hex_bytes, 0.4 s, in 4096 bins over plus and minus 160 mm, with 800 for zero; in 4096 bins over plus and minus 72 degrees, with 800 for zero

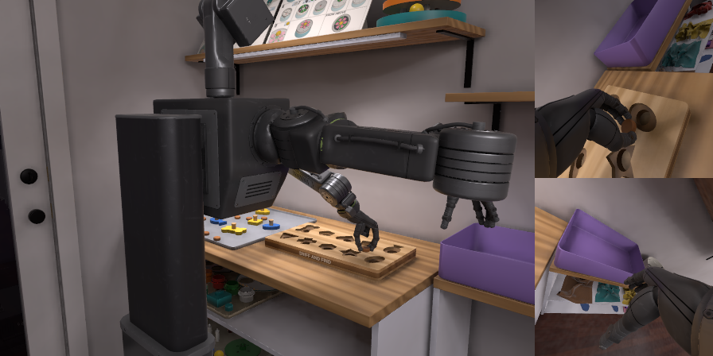R 428 262 882, 0 100 0, 97 0 24, 81, tips 13 -10 103, 18 89 104, 3 90 105, -11 90 102, -24 88 86. L 280 414 1157, -1 100 0, -95 -1 -31, 19, tips 13 -23 104, 20 -54 106, 5 -55 105, -9 -36 47, -18 -35 43. Base. Camera 480, 0 18 98, 100 1 0

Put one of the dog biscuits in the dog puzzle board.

8008008008008008000008008008008008008008008008008008008008008008008697BD90C7FF800809F1E7FD7EC801800800800800800800800800800800800800800800800
